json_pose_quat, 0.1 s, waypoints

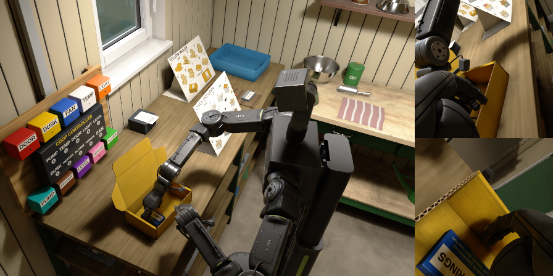R 547 112 49, 16 -6 -98, 36 93 0, 67, tips 13 -1 105, 20 79 105, 6 79 105, -8 34 54, -18 33 50. L 379 202 161, 4 -10 -99, -34 93 -10, 54, tips 13 -9 105, 17 -76 106, 3 -76 106, -10 -77 102, -26 -94 82. Base. Camera 221 958 1210, 11 -76 -64, -98 -19 6
{"right": {"position": [0.547, 0.112, 0.049], "rotation": [0.087, 0.181, 0.979, -0.015], "gripper": 0.067, "thumb": [0.013, -0.001, 0.105], "index": [0.020, 0.079, 0.105], "middle": [0.006, 0.079, 0.105], "ring": [-0.008, 0.034, 0.054], "little": [-0.018, 0.033, 0.050]}, "left": {"position": [0.379, 0.202, 0.161], "rotation": [0.009, -0.173, 0.983, -0.052], "gripper": 0.054, "thumb": [0.013, -0.009, 0.105], "index": [0.017, -0.076, 0.106], "middle": [0.003, -0.076, 0.106], "ring": [-0.010, -0.077, 0.102], "little": [-0.026, -0.094, 0.082]}, "base": [0.000, 0.000, 0.000]}

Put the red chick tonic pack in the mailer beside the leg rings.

{"right": {"position": [0.547, 0.111, 0.112], "rotation": [0.086, 0.181, 0.980, -0.016], "gripper": 0.068, "thumb": [0.012, -0.001, 0.105], "index": [0.020, 0.080, 0.105], "middle": [0.005, 0.079, 0.105], "ring": [-0.008, 0.034, 0.055]}, "left": {"rotation": [0.007, -0.171, 0.984, -0.049], "index": [0.018, -0.076, 0.106], "middle": [0.003, -0.075, 0.106]}, "base": [0.000, 0.001, 0.000]}
